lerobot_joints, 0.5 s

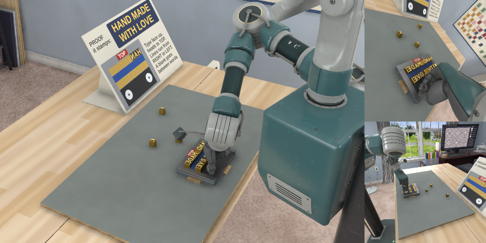R joints 99 11 -119 131 -110 98 -14, 350 -18 51, -3 2 -100, 71 -70 -4, 10, tips 14 28 124, 15 63 125, 6 43 73, -9 40 64, -21 39 58. Torso joints 749. Camera -283 707 885, 59 -57 -58, -70 -72 0
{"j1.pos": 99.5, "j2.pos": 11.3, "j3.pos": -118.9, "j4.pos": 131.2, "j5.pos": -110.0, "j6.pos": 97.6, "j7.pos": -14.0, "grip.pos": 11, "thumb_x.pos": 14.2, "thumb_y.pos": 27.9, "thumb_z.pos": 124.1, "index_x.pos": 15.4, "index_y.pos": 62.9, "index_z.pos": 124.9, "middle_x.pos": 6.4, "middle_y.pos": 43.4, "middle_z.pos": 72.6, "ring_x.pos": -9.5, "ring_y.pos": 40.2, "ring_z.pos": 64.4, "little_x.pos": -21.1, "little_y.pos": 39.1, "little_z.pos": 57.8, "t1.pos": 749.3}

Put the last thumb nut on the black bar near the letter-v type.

{"j1.pos": 93.0, "j2.pos": 12.1, "j3.pos": -110.0, "j4.pos": 112.7, "j5.pos": -79.6, "j6.pos": 103.0, "j7.pos": 25.8, "grip.pos": 0, "thumb_x.pos": 15.0, "thumb_y.pos": 35.6, "thumb_z.pos": 122.3, "index_x.pos": 16.4, "index_y.pos": 56.9, "index_z.pos": 123.1, "middle_x.pos": 6.4, "middle_y.pos": 43.4, "middle_z.pos": 68.8, "ring_x.pos": -9.5, "ring_y.pos": 40.2, "ring_z.pos": 61.5, "little_x.pos": -20.2, "little_y.pos": 39.6, "little_z.pos": 54.9, "t1.pos": 744.3}
